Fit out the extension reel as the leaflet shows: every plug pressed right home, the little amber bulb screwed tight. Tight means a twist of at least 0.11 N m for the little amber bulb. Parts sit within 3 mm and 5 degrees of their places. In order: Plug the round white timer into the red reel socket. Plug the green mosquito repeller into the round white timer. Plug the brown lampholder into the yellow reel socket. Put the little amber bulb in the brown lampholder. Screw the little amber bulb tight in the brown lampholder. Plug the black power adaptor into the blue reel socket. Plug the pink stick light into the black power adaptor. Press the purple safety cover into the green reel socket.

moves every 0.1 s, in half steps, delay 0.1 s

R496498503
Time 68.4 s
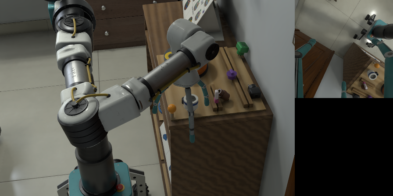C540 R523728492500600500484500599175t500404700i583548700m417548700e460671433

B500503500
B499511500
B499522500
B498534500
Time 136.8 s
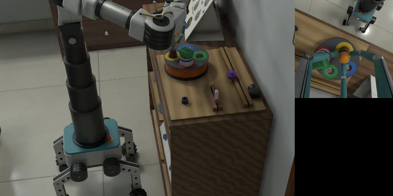C540 R522761647500600500501500600036t500476699i521513699m479511700e506692561

Rt500496500
hold
hold
R497498501500472500500
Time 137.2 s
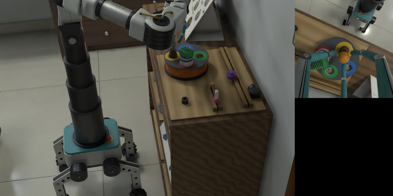C540 R523761647500600500501500600045t500471699i524515699m475514700e506692561

R497498501500428500500
R497496501500390500500e499484493
R497496501500370500500
R497496501500364500500
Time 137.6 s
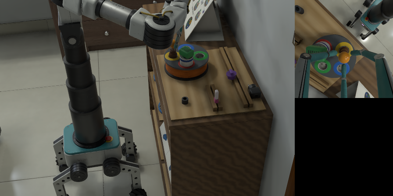C540 R523761647500600500449500586045t500471699i524515699m475514700e506691560

R499498502500364500500
R499498502500364500500
R499498502500364500500
R498496503501364498500e500480496
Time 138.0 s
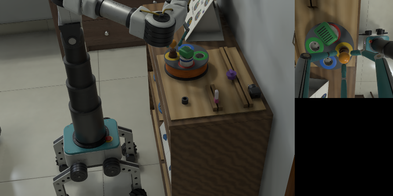C540 R523761647500600500402500522045t500471699i524515699m475514700e507689560

R496496503501364498500
R497498501498364499500
R497498501498362499500
R497498501500362500500
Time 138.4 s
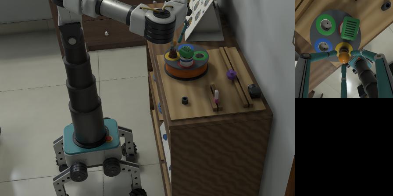C540 R523760647500600500418500443045t500471699i524515699m475514700e507686560

R496498503500364500500
R497498501500364500500
R499498502500364500500
R499498502500364500500e498486495
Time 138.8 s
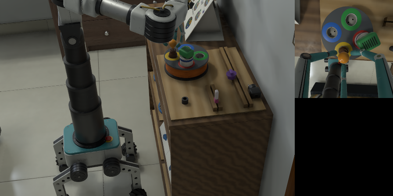C540 R523760647500600500485500401045t500471699i524515699m475514700e507685560

R499498502500364500500
R496498503500364500500
R496498503500362500500
R496498503500362500500
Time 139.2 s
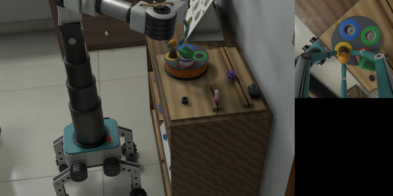C540 R523761647500600500562500422045t500471699i524515699m475514700e507683560

R497496501500364500500
R497496501498364499500
R497498501498364499500e499488497
R498498503500364500500
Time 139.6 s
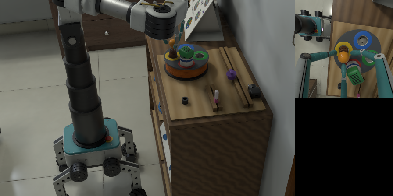C540 R523760647500600500600499492045t500471699i524515699m475514700e508682560

R498498503500364500500
R498498503500364500500
R497498501500364500500m501500500
R497498501500392500500t500504500i496497500m505497500
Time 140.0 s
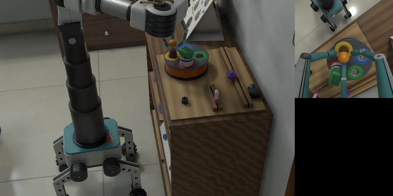C540 R523760647500600500574500567045t500471699i524515699m476514700e508681560

R497498501498436499500
R497498501498474499500t500504500m505497500
Rt500504500i496498500m505497500
Rt500504500i496498500m505497500
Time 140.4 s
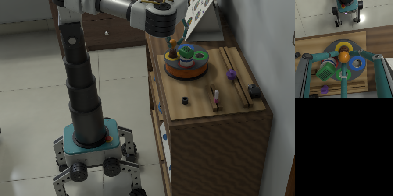C540 R523760647501600500552500585034t500476699i521512699m481511700e508680560

R499498502500500500500t500504500i500500501m500500499
Rt500504499i495497498m507496497
Rt500509497i486492495m515491495
R496498503t500515495i478487492m522487492
Rt500516495i478488492
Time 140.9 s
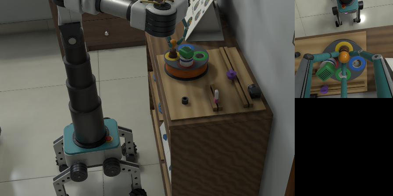C540 R523760647500600500552500585030t500479699i519511699m483510699e508680560

Rt500515495m521488492
Ri479488492
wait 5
R496496503
hold
hold
R496496503500546500500e497498496
R496498503500592500500
R496498503500626500500
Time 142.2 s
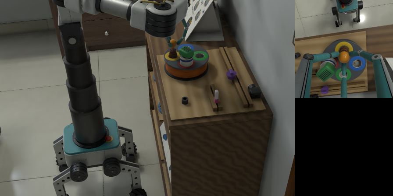C540 R523760647500600500563500577030t500479699i519511699m483510699e508680560

R496498503500636500500
R496498503500638500500e497506494
R496498503500638500500
R496498503500638500500
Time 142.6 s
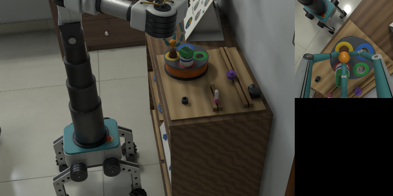C540 R522761647500600500600500508030t500479699i519511699m483510699e508681561

R496496503501638498500
R496498503501638498500
R497498501501640498500e495506493
R499498502500640500500
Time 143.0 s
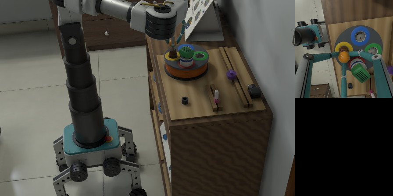C540 R522761647500600500573499432030t500479699i519511699m483510699e508683560

R499498502500640500500
R498498503500638500500
R499498502501638498500
R499498502501638498500
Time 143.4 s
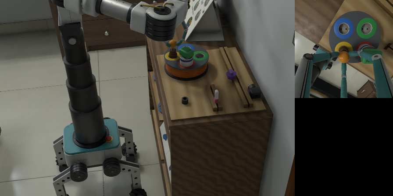C540 R522761647500600500499500400030t500479699i519511699m483510699e507685561

R499498502501638498500e495504493
R499498502500638500500i478489492m521489493
R499498502500632500500
R497498501500594500500
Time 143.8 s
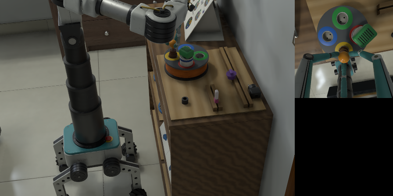C540 R522761647500600500426500433030t500479698i519511699m483510699e507686560

hold
hold
hold
hold
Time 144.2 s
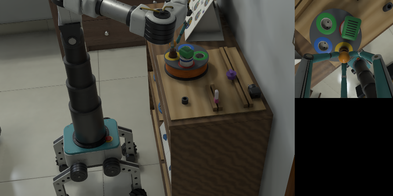C540 R522761647500600500409500459030t500479698i519511699m483511699e507687560

R496496503500518500500
R498498503500538500500
R499498502500552500500
R499498502498556499500
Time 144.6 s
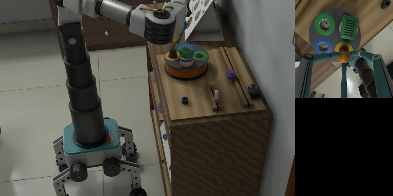C540 R522761647500600500404500471030t500479698i519511699m483511699e507688560

R497498501498556499500
R496498503498556499500
R496498503501554498500
R497498501501554498500t500514496i477489491m521488492
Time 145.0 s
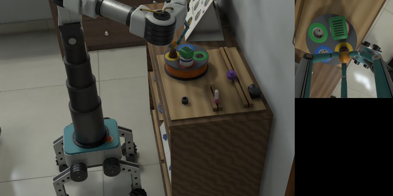C540 R522761647500600500400500505030t500479698i519511699m483511699e507689560

R497498501500554500500
R497498501500556500500
R498498503500556500500
R498498503500556500500e497500496
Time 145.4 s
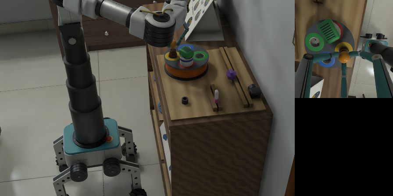C540 R522761647500600500407500537030t500479698i519511699m483510699e506690560

R496498503500556500500
R497498501500556500500
R497498501498554499500
R497498501498554499500
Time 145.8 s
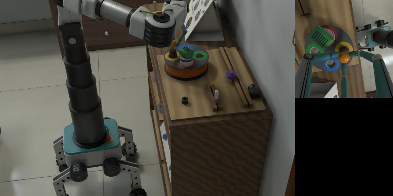C540 R522761647500600501425500566030t500479698i519512699m483510699e506690560

R496498503500554500500
R496498503500556500500
R497498501500556500500
R496498503500556500500
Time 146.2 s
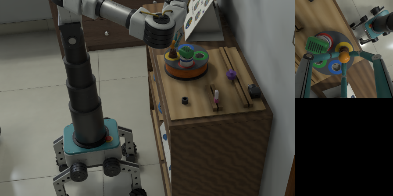C540 R522761647501600500450500587030t500479698i519512699m483510699e506691560

R496498503500556500500
R496498503500554500500
R497498501500542500500
R496498503500492500500
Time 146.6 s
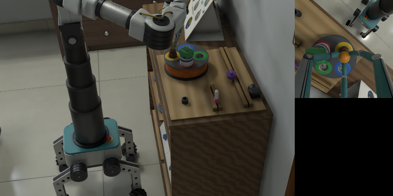C540 R522761647501600500481500598030t500479698i520510699m484512699e506693560

hold
Ri475491491m519486493
hold
hold
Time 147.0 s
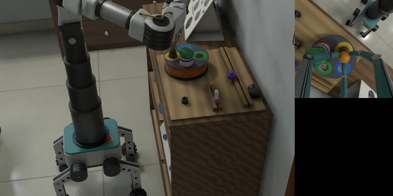C540 R522761647501600500474500597030t500479698i519512699m483510699e506692560

Rt500510498i482492494m516491495
Rt500503499i494497498m506497498
Rt500499500i501500500m499500500
Rt500499500i501501500m499501500
Rt500499500i501501500m499501500
R499498502t500498500i502501500m499501500
Rt500495500i504502500m495503500
Rm495503500
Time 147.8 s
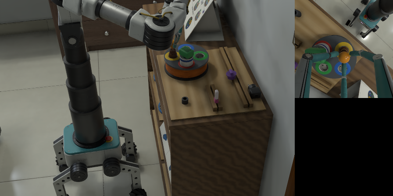C540 R522761647500600500474500597038t500475699i522514699m479513700e506692560

hold
hold
R497498501500494500500t500499501
R497498501500454500500
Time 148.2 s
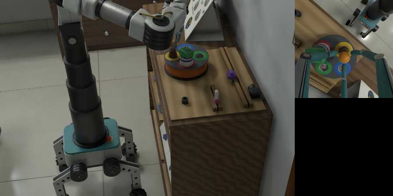C540 R522761647500600500473500596045t500472699i525515699m475515700e506692560

R497498501498410499500
R499498502498376499500
R499498502497364501500
R499498502499360502500e502480497
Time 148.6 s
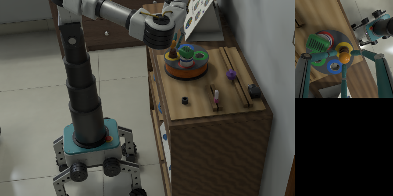C540 R522761647500600500422500562045t500471700i525515699m475515700e506691560

R499498502500360500500
R497498501500360500500
R497498501500360500500
R497498501500360500500
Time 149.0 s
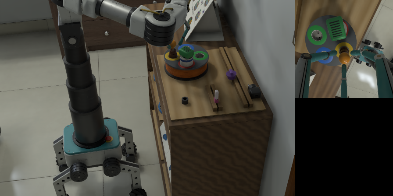C540 R523761647500600500401500483045t500471700i525515699m475515700e507688560

R499498502500360500500
R499498502500360500500
R497498501500360500500
R496498503500360500500e499482493
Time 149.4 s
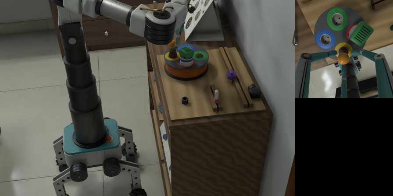C540 R523761647500600500447500415045t500471700i525515699m475515700e507687560

R496498503500360500500
R497496501500360500500
R499498502500360500500
R499498502500360500500
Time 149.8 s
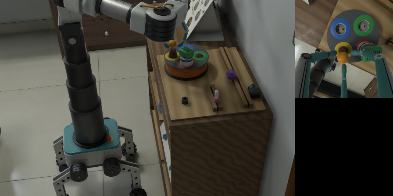C540 R523761647500600500537500407045t500471700i525515699m475515700e507684560

R497498501500360500500
R496498503500360500500
R496498503500360500500
R497498501500360500500e498486495
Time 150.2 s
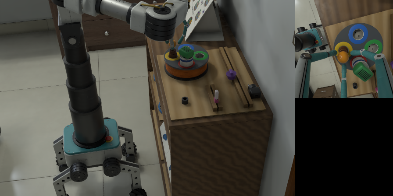C540 R523761647500600500590500456045t500471700i525515699m475515700e507683560

R499498502500360500500
R499496502500360500500
R496498503500360500500
R497498501500360500500
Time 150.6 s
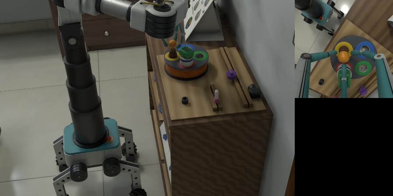C540 R523761647500600500593500538045t500471700i525515699m475515700e508681560

R497498501498366499500t500504500i498498500m503498500
R499498502498406499500t500506500i496497500m505497500
Rt500506500m505497500
R498498503500484500500t500506500i496498500m505497500
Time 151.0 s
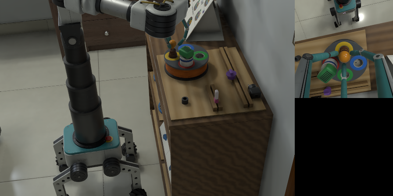C540 R523761647500600500554500584036t500477700i522513699m480512700e508681560

Rt500506500i501500500m505497500
R497498501t500501500i501500500m505497500
Rt500504499i496497499m504497499
Rt500509497i488493497m509494496
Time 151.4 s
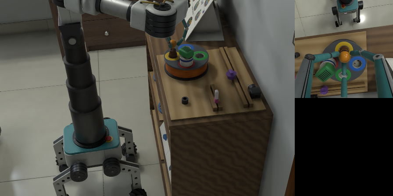C540 R523761647500600500552500585032t500479700i522513700m483511700e508681560

Rt500513496i486492496m512492495
Rt500514495i485491495m515491494
Rt500513496
hold
Ri485490495
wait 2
R496496503500518500500
R496498503500538500500
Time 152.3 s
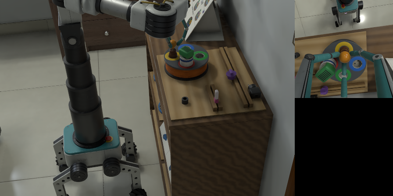C540 R523761647500600500553500585030t500480699i521513699m484511699e508681560

R496498503500552500500e497496496
R497498501500556500500i482492494m513488494
R498496503500556500500t500514496i477493493m513485494
R496498503500500500500t500516495i474493492m514483493
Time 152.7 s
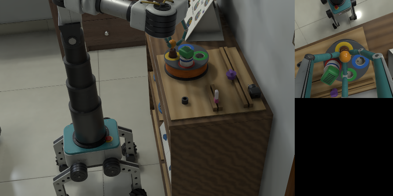C540 R523761647500600500575500566030t500480699i524510699m486512699e508681560

Rm513483493
hold
Rm515484493
hold
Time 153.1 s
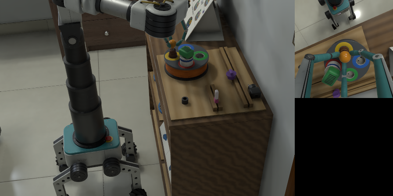C540 R522762647500600500572500569029t500481699i522512699m484510699e508681560

hold
R499498502500508500500i476490492m517484493
R499498502500518500500
R499498502500528500500
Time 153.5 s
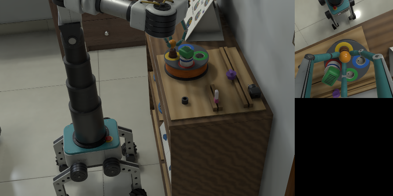C540 R522762647500600500575500566029t500480699i522511699m485510699e508681560

R497498501500532500500
R497498501498530499500i474492492
R496498503500494500500
R498498503i473494492m515484493
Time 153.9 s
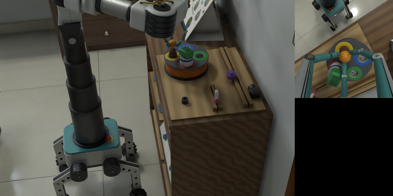C540 R522762647500600500581500559029t500481699i523511699m485510699e508681560

hold
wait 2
Rt500511497i481495495m512490495
Rt500503499i495498499m504497499
Rt500499500i501500500m499500500
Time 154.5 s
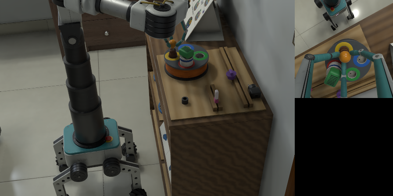C540 R523762647500600501579500562031t500480699i523512700m484510699e508681560

Rt500499500i501501500m499500500
Rt500498500i501501500m498501500
Rt500498500i501502500m498501500
Rt500493500i504503500m493504500
Rt500490500i507505500m490506500
Ri504503500
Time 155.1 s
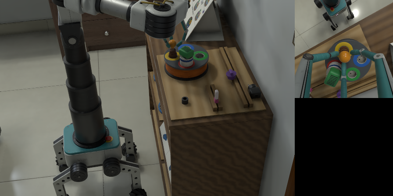C540 R523762647500600501579500561042t500474699i527515700m478513699e508681560

Ri500501500
hold
hold
R495496504
R494496506t500502500i497498500m502499500
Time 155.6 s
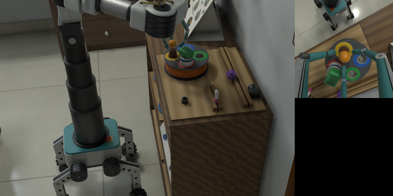C540 R522762647500600501579500561053t500468699i529517700m472516699e508681560

Rt500505500i495497500m504498500
R497498505i495497500
Rt500505500i495497500m504498500
Rt500504500i495497500m504498500
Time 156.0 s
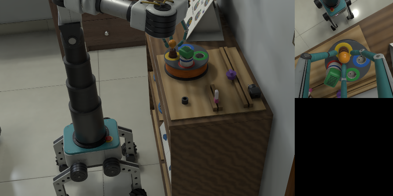C540 R522761648500600501579500561042t500473699i523513700m476514699e508681561

Rt500504500i495497500m504498500
Rt500504500i495497500m504498500
Rt500504500i499500499m504497500
Rt500499500m504497500
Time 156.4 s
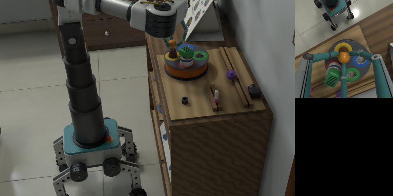C540 R522761648500600501579500561033t500477700i520511700m480512699e508681561

Rt500501500i498499499m500499500
Rt500505498i491494498m505497498
Rt500511497i486492496m510495496
Ri488492496
Rm510494497
Ri488492496m510494497
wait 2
R498498499t500510498i487491496m511494497
R499498497t500510497m512493496
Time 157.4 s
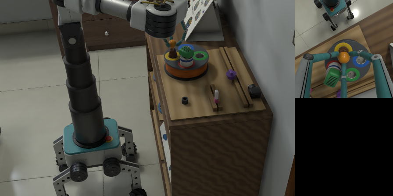C540 R522762648500600501579500561031t500478699i519511699m482511699e508681560

R500498496i486491495
R502498497t500511497
Ri485490495m512493496
Rm513492496
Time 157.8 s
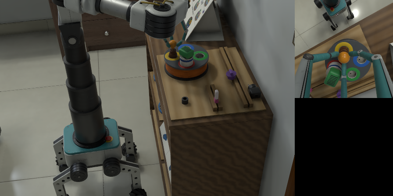C540 R523762647500600501579500561030t500478699i519511699m482511699e507681560

R498498499
hold
Rt500512497i484489495m514492495
hold
Rt500506499i492494498m507496498
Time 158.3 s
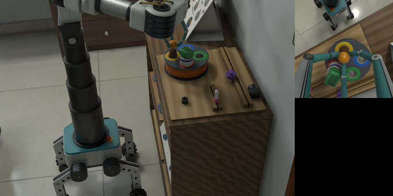C540 R523762647500600501579500561034t500477699i521512700m481512699e507681560

Rt500499500i500500501m500499500
Ri501501500m499500500
Rt500499500i501501500m499501500
Rt500498500i501501499m498501500
Rt500497500i502501500m498501500
Rt500494500i506503500m494503500
Ri505502500
Rm496502500
